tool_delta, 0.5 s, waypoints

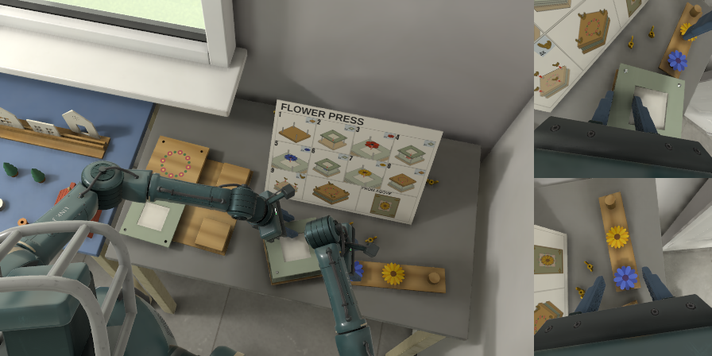R 211 1264 379, 46 88 -4, -9 0 -100, 65. L 58 1290 481, 55 83 5, 18 -6 -98, 34. Base. Camera 1358, 0 90 43, 100 0 0

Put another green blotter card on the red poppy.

R500500500 L496500506500500500497
